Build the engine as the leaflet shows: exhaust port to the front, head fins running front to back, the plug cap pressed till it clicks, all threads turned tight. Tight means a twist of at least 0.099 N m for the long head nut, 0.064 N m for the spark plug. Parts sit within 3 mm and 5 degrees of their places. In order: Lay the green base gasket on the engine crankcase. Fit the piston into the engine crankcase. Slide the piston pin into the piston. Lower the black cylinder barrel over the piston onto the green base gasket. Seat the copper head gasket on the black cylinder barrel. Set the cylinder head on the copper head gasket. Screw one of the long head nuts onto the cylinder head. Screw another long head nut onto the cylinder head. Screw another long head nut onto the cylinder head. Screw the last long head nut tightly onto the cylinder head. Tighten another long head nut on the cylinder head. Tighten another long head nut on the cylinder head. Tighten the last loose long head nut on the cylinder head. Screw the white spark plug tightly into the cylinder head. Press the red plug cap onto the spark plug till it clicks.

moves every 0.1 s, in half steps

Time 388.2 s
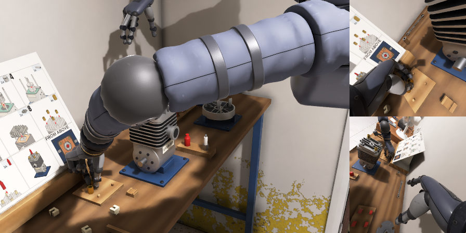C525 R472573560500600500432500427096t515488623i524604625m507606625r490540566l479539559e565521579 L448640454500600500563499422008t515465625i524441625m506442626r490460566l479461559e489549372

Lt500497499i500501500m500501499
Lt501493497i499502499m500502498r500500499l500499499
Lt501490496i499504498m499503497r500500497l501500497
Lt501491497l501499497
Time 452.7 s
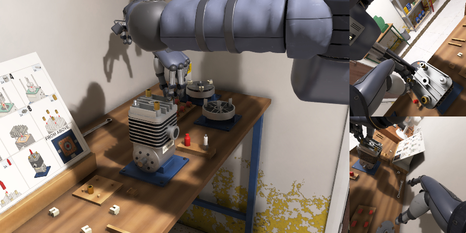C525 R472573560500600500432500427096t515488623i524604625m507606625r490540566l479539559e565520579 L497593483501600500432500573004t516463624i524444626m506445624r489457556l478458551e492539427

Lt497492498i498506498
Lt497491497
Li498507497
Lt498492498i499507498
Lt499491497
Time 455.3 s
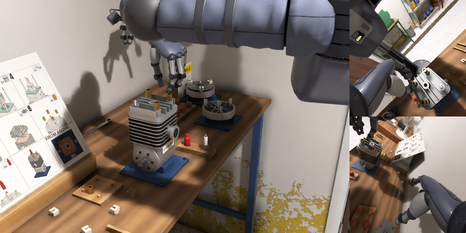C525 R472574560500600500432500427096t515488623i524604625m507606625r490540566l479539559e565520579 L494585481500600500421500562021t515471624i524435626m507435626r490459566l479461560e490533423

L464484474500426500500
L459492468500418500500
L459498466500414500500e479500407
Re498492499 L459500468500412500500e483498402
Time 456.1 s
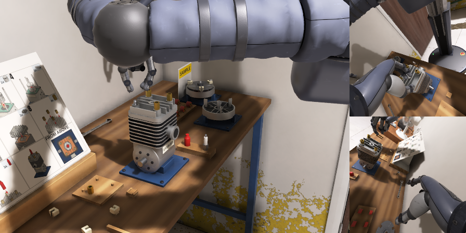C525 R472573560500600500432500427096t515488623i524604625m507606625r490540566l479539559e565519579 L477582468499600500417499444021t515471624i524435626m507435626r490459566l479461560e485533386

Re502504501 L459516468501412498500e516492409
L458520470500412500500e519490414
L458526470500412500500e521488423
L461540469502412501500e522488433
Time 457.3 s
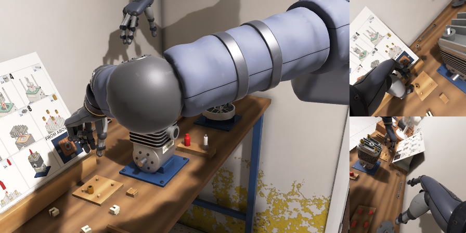C525 R472573560500600500432500427096t515488623i524604625m507606625r490540566l479539559e565520579 L451616449501600501578500437021t515471624i524435626m507435626r490459566l479461560e493547359

L477550486499454502500
L486532492498472501500
L493514496498486501500
hold
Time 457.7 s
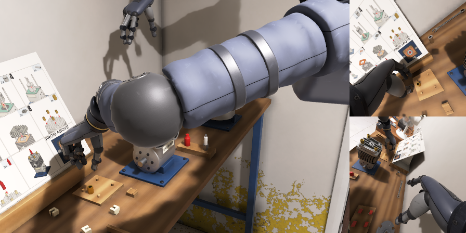C525 R472574560500600500432500427096t515488623i524604625m507606625r490540566l479539559e565520579 L448623447500600500591500458021t515471624i524435626m507435626r490459566l479461560e493552362

hold
L502504499500500500500
hold
L500502500
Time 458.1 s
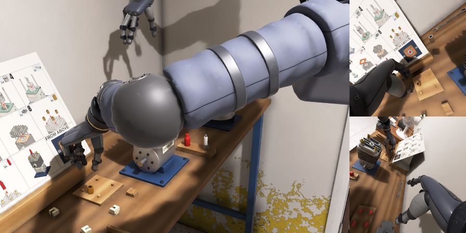C525 R472573560500600500432500427096t515488623i524604625m507606625r490540566l479539559e565520579 L448623447500600500591500458021t515471624i524435626m507435626r490459566l479461560e493552362

hold
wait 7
L500508500
L500516500
L500526500
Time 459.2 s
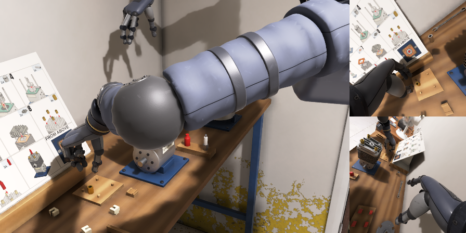C525 R472573560500600500432500427096t515488623i524604625m507606625r490540566l479539559e565520579 L448625447500600500591500458021t515471624i524435626m507435626r490459566l479461560e493553362

L500532500
L500540500
L500544500
L499542498500500500500
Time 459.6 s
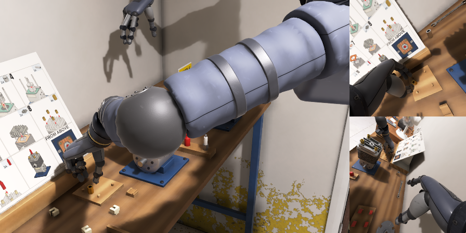C525 R472573560500600500432500427096t515488623i524604625m507606625r490540566l479539559e565520579 L448633447500600500591500458021t515471624i524435626m507435626r490459566l479461560e494557364

L500538500
L500530500e498504506
L500522500
L500514500
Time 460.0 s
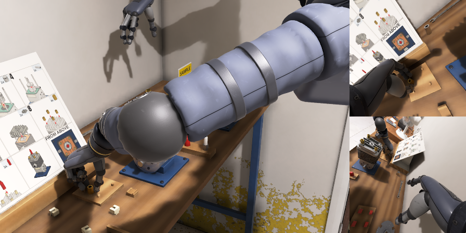C525 R472573560500600500432500427096t515488623i524604625m507606625r490540566l479539559e565520579 L448639447500600500591500458021t515471624i524435626m507435626r490459566l479461560e494560366

L502510501
L500506500
hold
Lm500499500
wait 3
L499502498
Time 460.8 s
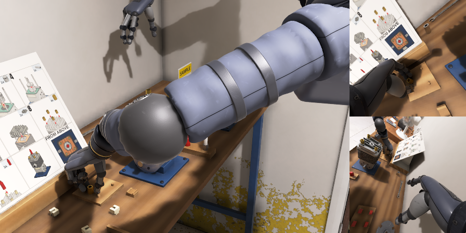C525 R472573560500600500432500427096t515488623i524604625m507606625r490540566l479539559e565520579 L448640447500600500591500458021t515471624i524435626m507435625r490459566l479461560e495561366

hold
hold
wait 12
Lt500496500i500506500m500505500
hold
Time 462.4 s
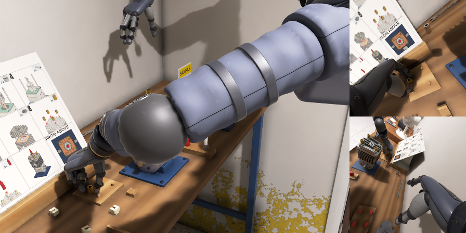C525 R472573560500600500432500427096t515488623i524604625m507606625r490540566l479539559e565520579 L448640447500600500591500458017t515469624i524438626m507437625r490459566l479461560e495561366

Lt500496500i499506500m500505500
Lt500496500i499506500m500505500
Lt500496500i500506500m500505500
Lt500498500m500505500
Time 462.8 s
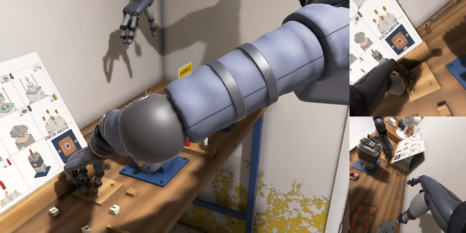C525 R472573560500600500432500427096t515488623i524604625m507606625r490540566l479539559e565520579 L448640447500600500591500458008t515466625i524444626m507443626r490459566l479461560e495561366

Li500503499m500501499
Lt501494498i499503498m500502498r500500499l500500499
Lt501490497i499504498m499503498r500500497l501500497
hold
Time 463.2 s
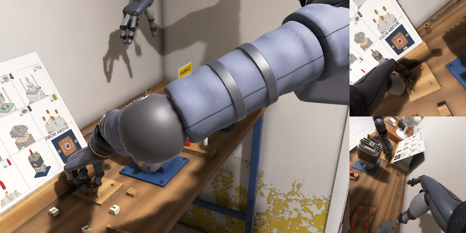C525 R472573560500600500432500427096t515488623i524604625m507606625r490540566l479539559e565520579 L448640447500600500591500458006t515465624i524445625m506444625r490459564l479461558e495561366

Li499505499r500500497l501499497
Lr500500497l501500497
Ll500500498
Li498505498r500500497l500500498
hold
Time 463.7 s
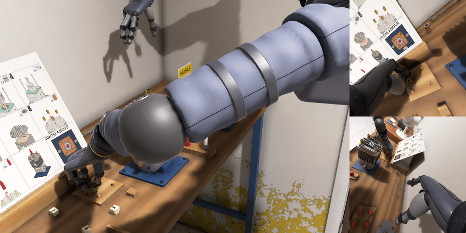C525 R472573560500600500432500427096t515488623i524604625m507606625r490540566l479539559e565520579 L448640447500600500591500458005t515464624i524445626m506444625r490460560l479460555e495561366

Lr500499497l500499498
L500500500
L500498500
L500492500r500499498l500499498
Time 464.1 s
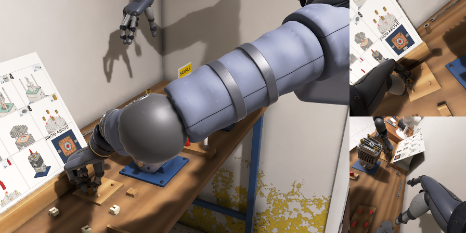C525 R472573560500600500432500427096t515488623i524604625m507606625r490540566l479539559e565520579 L448639447500600500591500458005t515464624i524445626m506444625r490459558l479460553e494560366

L500484500
L502472501500498500500
L507456506500494500500r499499499
L511440511500486500500
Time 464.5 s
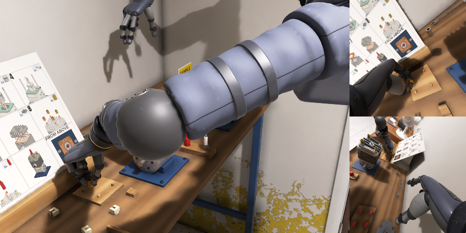C525 R472573560500600500432500427096t515488623i524604625m507606625r490540566l479539559e565520579 L448633447500600500592500460005t515464624i524445626m506444625r490458556l478459551e494558364

L518426519500476500500e488470507
L526416528501470498500e482466520
L531406533501464498500e479466534
L532404535498460499500e475464547
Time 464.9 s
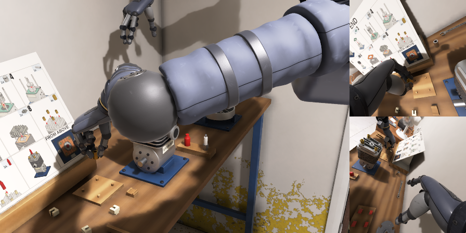C525 R472573560500600500432500427096t515488623i524604625m507606625r490540566l479539559e565520579 L453615452500600501598500480005t515464624i524445626m506444625r490458556l478459551e491552368

L534402536498458499500
L535404538498456499500
L539410541498452499500
L543420547501448498500e482458599
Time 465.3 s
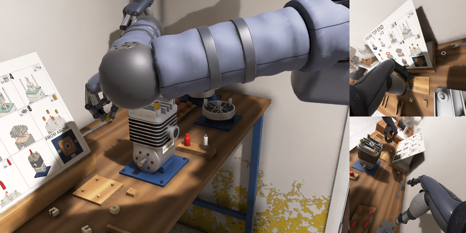C525 R472573560500600500432500427096t515488623i524604625m507606625r490540566l479539559e565520579 L461594460500600500599500513005t515464624i524445626m506444625r490458556l478459551e486546382

L550440553501442498500e486442606
L551464555498438499500e495440612
L546488552498442499500e505450607
L539502541498450499500e510466586
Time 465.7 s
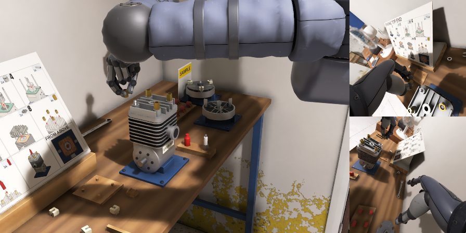C525 R472573560500600500432500427096t515488623i524604625m507606625r490540566l479539559e565520579 L471585471500600501584500554005t515464624i524445626m506444625r490458556l478459551e485535405

L528510528500464500500e509476558
Re501492498 L517510515500480500500e507482535
L507506506501492498500
hold
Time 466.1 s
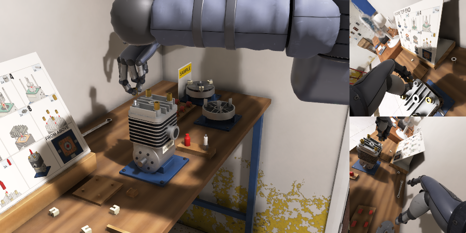C525 R472573560500600500432500427096t515488623i524604625m507606625r490540566l479539559e565519579 L475586476500600500573500568005t515464624i524445626m506444625r490458556l478459551e487532414

hold
hold
hold
hold
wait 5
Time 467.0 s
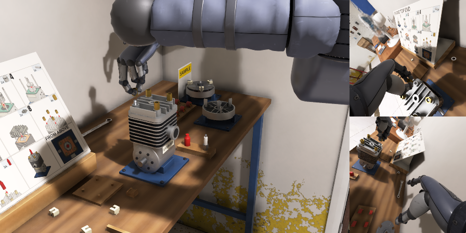C525 R472573560500600500432500427096t515488623i524604625m507606625r490540566l479539559e565519579 L475586476501600500573499568005t515464624i524445626m506444625r490458556l478459551e487533414

Lt500493498i499504499m500503499r500499500
hold
hold
Lt501493498i499505498
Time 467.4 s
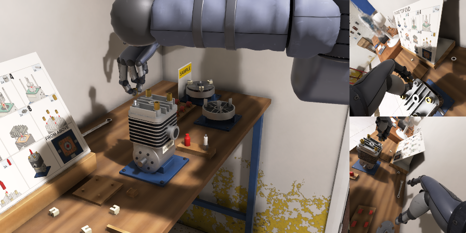C525 R472573560500600500432500427096t515488623i524604625m507606625r490540566l479539559e565519579 L475586476501600500573499568005t514464624i524445626m506444625r490457556l478459551e487533414

hold
hold
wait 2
L500502500499500502500
Re500500500 L499504502500500506500e501482504
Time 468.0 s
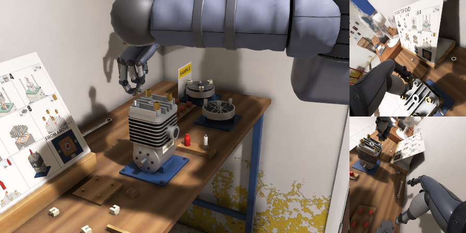C525 R472573560500600500432500427096t515488623i524604625m507606625r490540566l479539559e565519579 L475586476500600500573500568005t514464624i524445626m506444625r490457556l478459551e487533414

L501506502500500508500e502474507
L501510502500500506500e502478507
L501514502500500506500e502484507
L500516500e502484507
